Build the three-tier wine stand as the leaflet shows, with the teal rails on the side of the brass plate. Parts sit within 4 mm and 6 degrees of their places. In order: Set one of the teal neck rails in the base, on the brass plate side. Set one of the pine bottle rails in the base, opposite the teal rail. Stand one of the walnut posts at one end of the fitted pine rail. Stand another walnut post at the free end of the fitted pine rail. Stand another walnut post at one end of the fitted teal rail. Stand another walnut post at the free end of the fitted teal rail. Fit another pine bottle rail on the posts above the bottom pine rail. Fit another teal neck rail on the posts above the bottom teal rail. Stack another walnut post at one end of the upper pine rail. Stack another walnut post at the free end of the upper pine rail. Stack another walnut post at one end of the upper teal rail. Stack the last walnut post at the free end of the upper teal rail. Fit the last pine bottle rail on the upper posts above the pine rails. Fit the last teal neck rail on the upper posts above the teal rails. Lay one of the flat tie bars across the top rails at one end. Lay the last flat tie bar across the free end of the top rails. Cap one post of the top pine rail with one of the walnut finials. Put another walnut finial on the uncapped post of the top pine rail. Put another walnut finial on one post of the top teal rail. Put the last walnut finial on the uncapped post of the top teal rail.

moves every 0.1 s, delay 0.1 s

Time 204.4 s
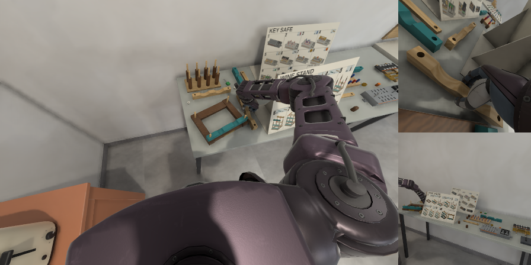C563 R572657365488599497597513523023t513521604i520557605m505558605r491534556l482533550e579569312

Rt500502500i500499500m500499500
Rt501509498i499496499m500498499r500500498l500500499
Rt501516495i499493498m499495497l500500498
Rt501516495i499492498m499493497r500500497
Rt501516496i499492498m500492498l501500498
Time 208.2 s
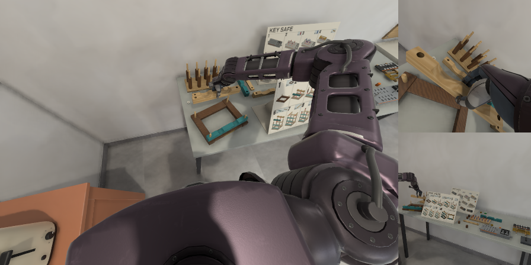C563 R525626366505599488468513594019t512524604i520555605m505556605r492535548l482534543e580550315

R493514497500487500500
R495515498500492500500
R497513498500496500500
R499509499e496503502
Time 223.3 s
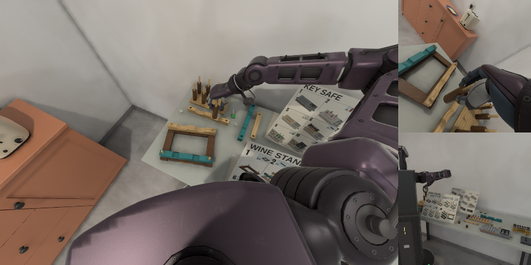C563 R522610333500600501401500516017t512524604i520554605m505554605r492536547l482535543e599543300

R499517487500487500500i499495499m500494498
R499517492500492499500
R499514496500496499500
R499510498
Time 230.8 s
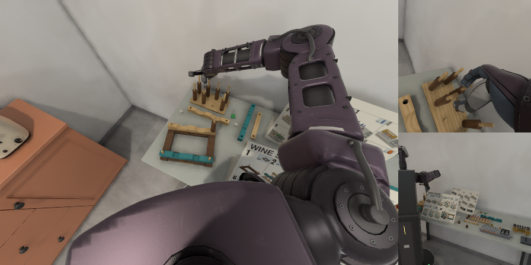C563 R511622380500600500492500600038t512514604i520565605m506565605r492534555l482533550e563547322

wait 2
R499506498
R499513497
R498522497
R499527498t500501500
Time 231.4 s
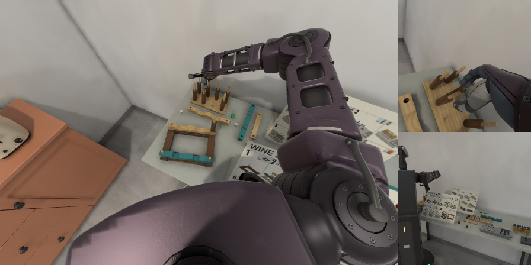C563 R511625380500600500492500600038t512514604i520565605m506565605r492534555l482533550e563549322

R499529499t501506500i500497500m499497500r500500499e492516501
R499527499t500503500r500501500
R499522499t501505500i500497500
R500518498t500503500i500496500m500496500r500500501
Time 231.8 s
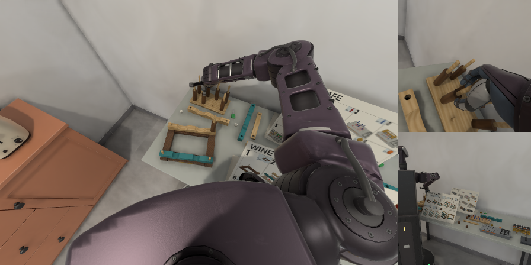C563 R511636379500600499492501600032t513517604i520562605m505562605r492534555l482533550e560555322

R499511499
R499506499t500506499i500497499m500497499r500500499l501500499
Rt500503500i500496500m500496500r500500499l501500500
Rt500503500i500496500m500496500
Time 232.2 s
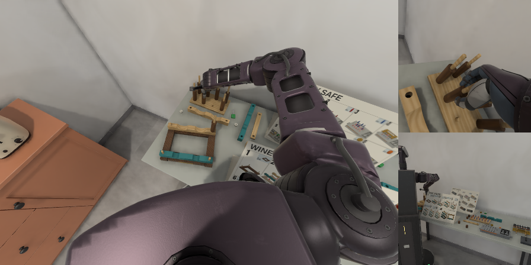C563 R511640379500600500492500600023t513522604i520558605m505558605r492534555l482533549e559559322

Rt500502501r500500501
Rt500498500i500496500m500496500
Rt500506498i499498499m500498499r500500499
Rt501514496i499495499m500495498r500500497l500500498
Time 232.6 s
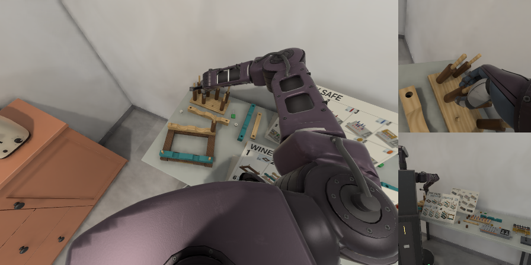C563 R511640379500600500492500600020t513522605i520554605m505554605r492534556l482533550e559559322

Rt502520494i499494498m500494497
Ri499493497m500493497r500500498l500500498
Ri499490497m500491497r500500498l500500498
Rr500500498
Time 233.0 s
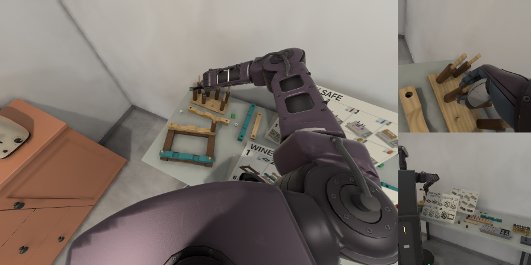C563 R511640379500600500492500600017t513525604i520555605m505555605r492534553l482533548e559559322

Rr500500498l501500498
R500496499r500500498
R500490499r500500498l500500498
R497479497500499500500
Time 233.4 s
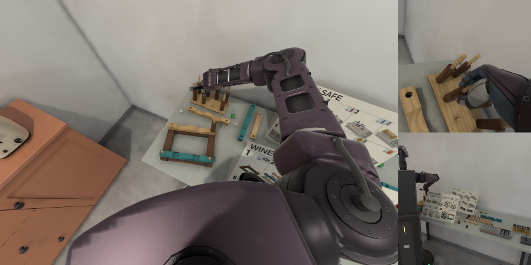C563 R511639379500600500492500600017t513525604i520554605m505555605r492534550l483533545e559559322

R493469493500498500500r500501498l500501498
R485463485500495500500e507474500
R477462475500492500500e505472500
R469464467500489500500
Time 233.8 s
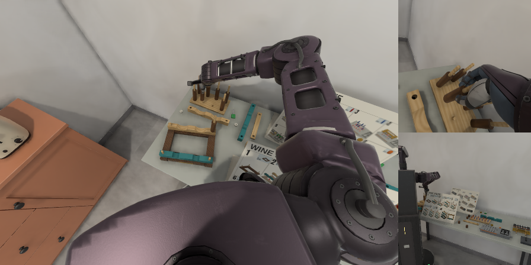C563 R508628376500600500488500599017t513525604i520554605m505555605r492535548l482534543e561552322

R465466463500488500500t501518494r499501499l500501500
R463471461500488500500
R462474460500489500500e489480501
R461479459499489500500
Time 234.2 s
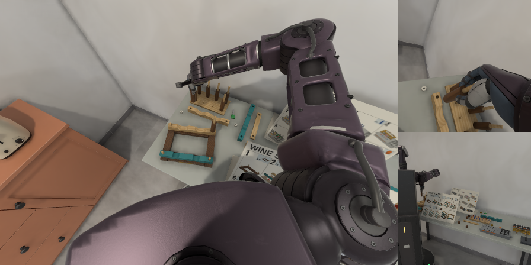C563 R495617362500600500473500596017t513525604i520554605m505555605r491535547l482535543e561545322

R460483458499489499500
R460489457499489500500
R459497457500488500500
R462506461500488500500e469503503
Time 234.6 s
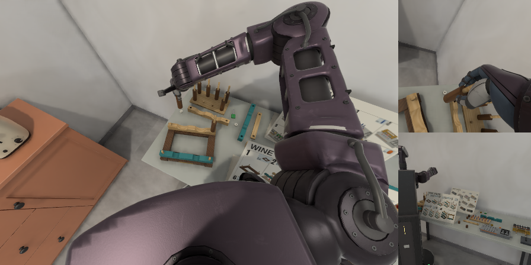C563 R480610346500600500459500591017t513525604i520554605m505555605r491535547l482535543e554539323

R468514467500489500500
R477519476500492500500
R487520485
R494516493500498500500
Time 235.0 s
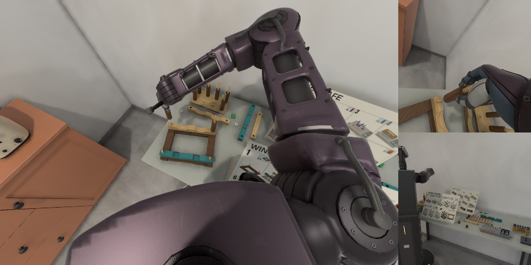C563 R469615335500600500448500585017t513525604i520554605m505555605r491535547l482535543e543542324

R498511497
R499506499
hold
hold
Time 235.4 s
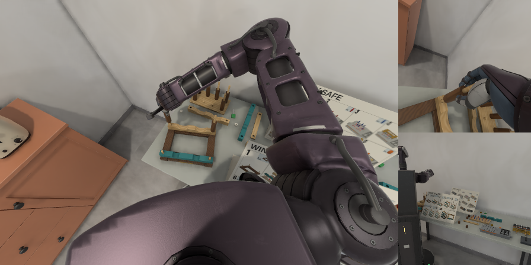C563 R468620334500600500447500585017t513525604i520554605m505555605r491535547l482535543e541546324

R500499499
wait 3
R499505499501500500500
R499510499502500500500
R499511499
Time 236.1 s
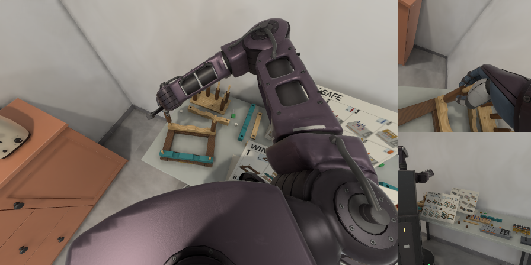C563 R468620334500600500447500585017t513525604i520554605m505555605r491535547l482535543e542546325

R500508499
R500506499501500499500
R500505499
R499505498
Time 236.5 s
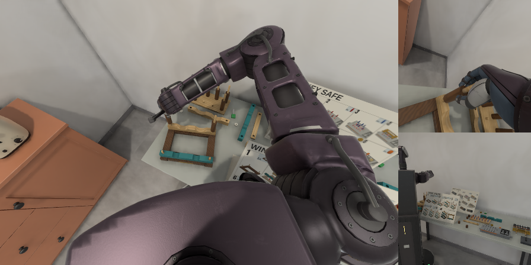C563 R469624334500600502447499585017t513525604i520554605m505555605r491535547l482535543e541549325

R499505498
R499504499t503518494i498492498m500491496r500501499
R499503499
hold
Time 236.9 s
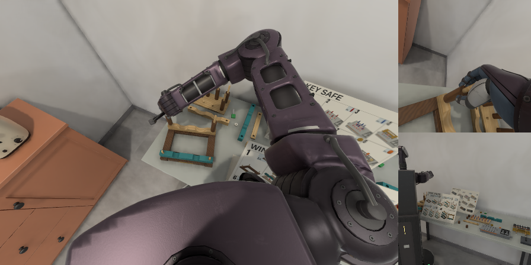C563 R468626334501600502447499585017t513525604i520554605m505555605r491536547l482535543e540551325

hold
hold
R500505499e499500500
R500509499t500517494i499491497
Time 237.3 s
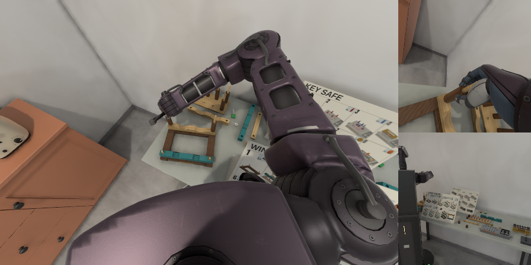C563 R468626334501600502447499585017t514525604i520555605m505554605r491536547l482535543e540551324

R500509499
R499506499t500513496i499493498m499493498
Rt500505499i499498500m500498499
Rt501499500i500502500m500501500
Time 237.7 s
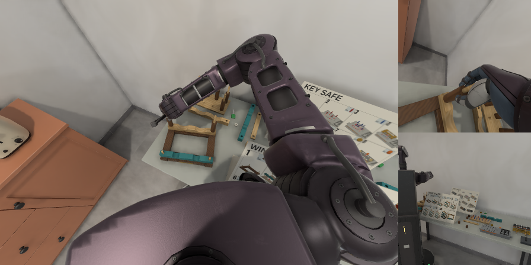C563 R469630334501600502447499585017t514525604i520554605m505554605r491536547l482535543e540553324

Rt501497500i500503500m501503500
Rt501495500i500505500m500505500
Rt499490500i500509500m500510500r500499504l500498502
Rt499492500i500507500m500507500r500499503l500499502
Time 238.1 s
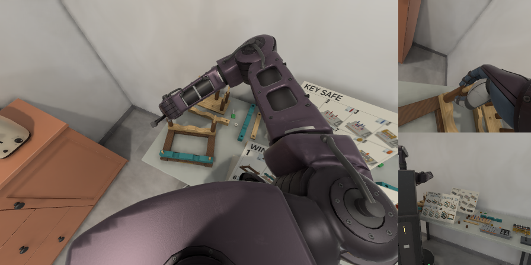C563 R469630334501600502447499585024t514522604i520558605m506558605r491536547l482535543e539553324

Rt499496500r500498505l500499505
Rt499499500r500500503l500499504
Rr500500503l500500503
Rr500500502
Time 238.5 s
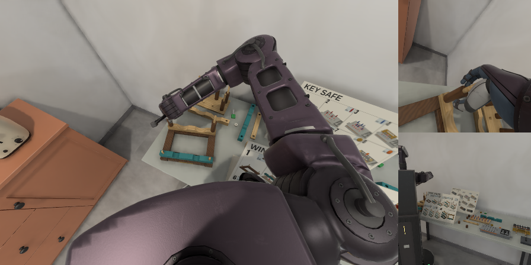C563 R469630334501600502447499585038t513514604i520565605m505565605r491534552l482533548e540553324

Rl501500501
Rr500500502
hold
Rr500500501l500500501
Rr500499501
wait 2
R499493499
R499485499
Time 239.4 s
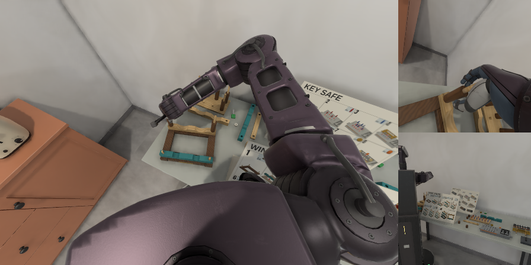C563 R469630334501600502447499585038t513514604i520565605m506565605r492534556l482533550e540553324

R499471499
R500461499500499500500e508472500
R504451503500496500500e513461498
R509447508499493500500e521456495
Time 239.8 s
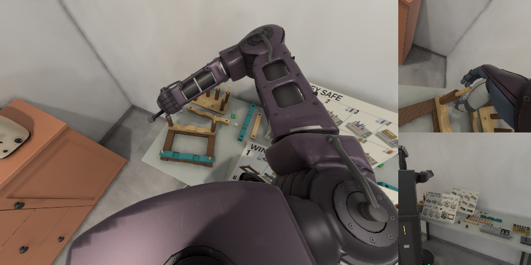C563 R469620334501600502446499584038t513514604i520565605m506565605r492534556l482533550e541547324

R518449515499490499500
R528454520499488499500
R537462524499489499500
R543469525499491500500
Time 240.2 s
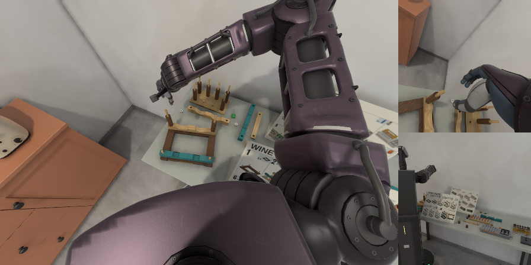C563 R475601340501600501437500577038t513514604i520565605m506565605r492534556l482533550e552531322

R548478525499494500500e547486483
R550485524
R553492524500498499500
R553499523
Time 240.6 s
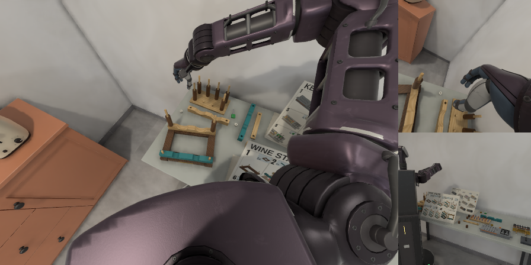C563 R493592350501600500430500571038t513514604i520565605m506565605r492534556l482533550e570526316

R554505523500499500500
R553513521499498500500
R550522519
R547529517500497500500
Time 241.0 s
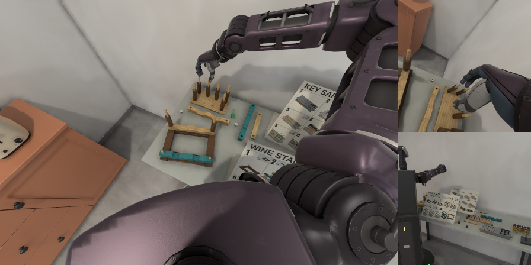C563 R513593359500600500429500570038t513514604i520565605m506565605r492534556l482533550e585531310

R542537515501497500500
R538541512501496500500
R531541509500497500500
R524538506500497500500
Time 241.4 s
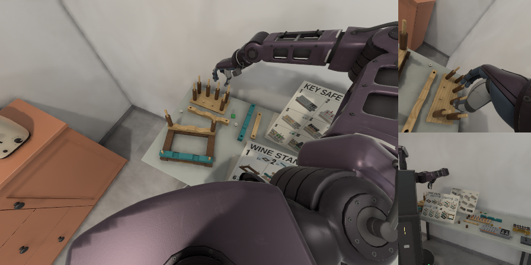C563 R530606365500600500426500567038t513514604i520565605m506565605r492534556l482533550e592540306

R514530503
R506523501
R501514500
R499508499
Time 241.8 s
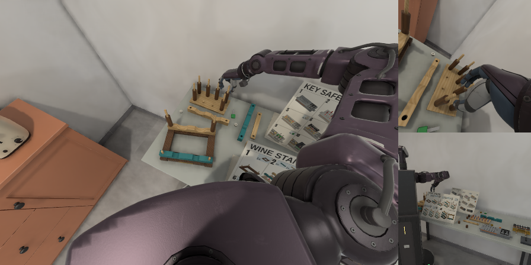C563 R537619367500600499424500565038t513514604i520565605m506565605r492534556l482533550e593548306

R499503499
R499501499500499500500
hold
hold
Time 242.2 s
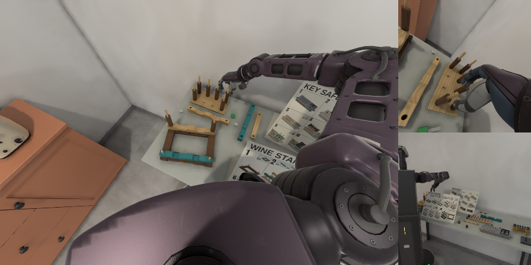C563 R537621367500600500424500565038t513514604i520565605m506565605r492534556l482533550e593549306

hold
R499506499
R499513499
R499523499501500499500
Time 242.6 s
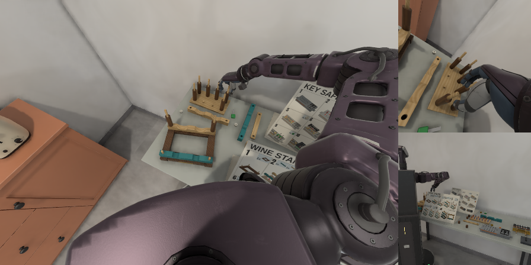C563 R537623367500600499424500564038t513514604i520565605m506565605r492534556l482533550e592549307

R499527499t500501500i500499500
R499530498t500506500i500497500m500497500r500500499l500500499
R499528499500500500500t500503500l500499500
R499522499t500506499i500497499e493510504
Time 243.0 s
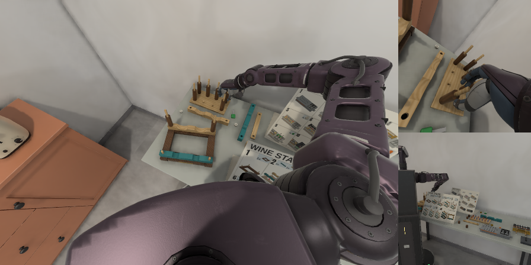C563 R537633367501600500424500564033t513517604i520563605m506563605r492534555l482533550e590554308

R499516499t500503500i500495500m500496500
R499510499t500503500i500494500m500490500
R499507499t500502500i500496500m500495500
Rt500503500i500495500m500495500
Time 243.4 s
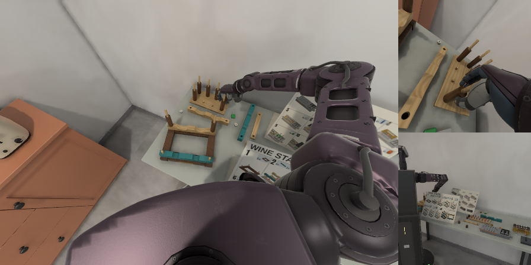C563 R537640367500600500423500564023t513521604i520557605m506556605r492533555l482532550e588558309

Ri500495500m500497500
Rt499501500
Rt500506499i499498499m500498499l501501499
Rt501514496i499496498m499495497r500500498l501501498
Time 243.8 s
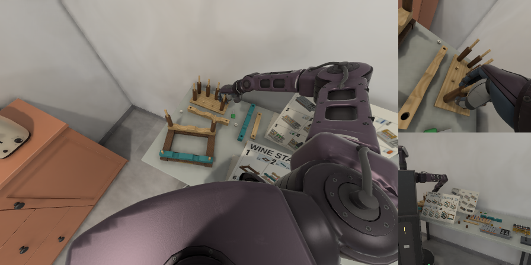C563 R537640368500600500423500564020t513521604i520554606m506553605r492533555l482532550e588559310

Rt502520493i499493497m499493496
Rt502518494r500500497l500500498
Ri499490497m500491497l500500498
Rr500500498
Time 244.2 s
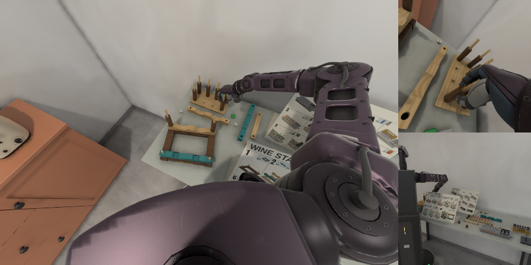C563 R537640367500600500423500564017t513525604i520555605m505553604r492533552l482533548e588559310

Ri498490497r500500498l501500498
Rr500500498
R499496498
R499489498r500501498l500500498
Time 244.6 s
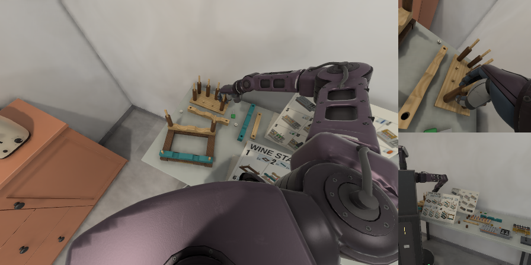C563 R537640367500600500423500564017t513524604i520554605m505553605r492533550l483533545e588559310

R500479497500498500500
R500470495500494500500
R500466490500489500500
R499465485500484500500r500501499l500501499
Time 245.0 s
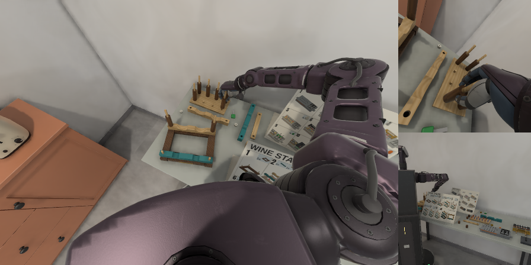C563 R537632366500600500421500561017t513524604i520554605m505553605r492534549l482533544e590555308

R500468481500480500500
R499470480500478500500
R499472479499478500500
R498473479499478500500t501517494r499501499l500501500
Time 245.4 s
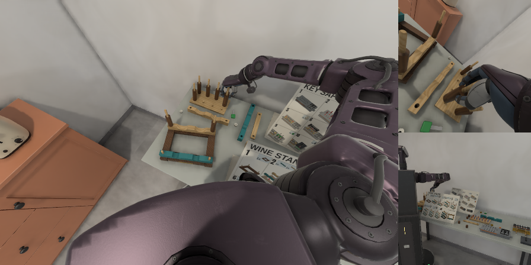C563 R537620360500600501408500538017t513524604i520554605m505553605r492535548l482534543e596553304

R498474478499479500500e507491494
R497475477500478500500
R497475475500478500500
R496476474499478500500
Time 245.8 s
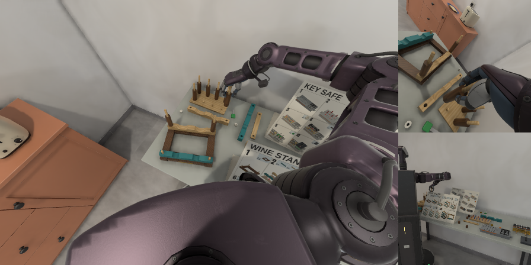C563 R537610352500600501401500511017t513524604i520554605m505553605r491536547l482535543e598549301

R495477472499479500500
R494479471499479500500
R492480467500478500500
R490481465500478500500
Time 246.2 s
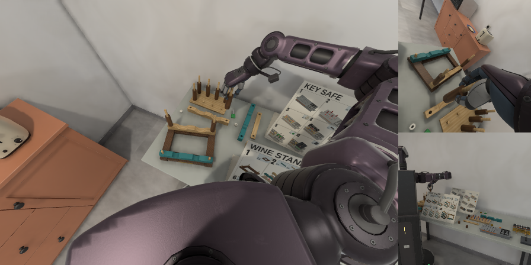C563 R535602341500600500401500483017t513524604i520554605m505553605r491536547l482535543e600547299

R488484461499478499500
R487487459499479499500e500492499
R484491456499478500500
R482495454499479500500
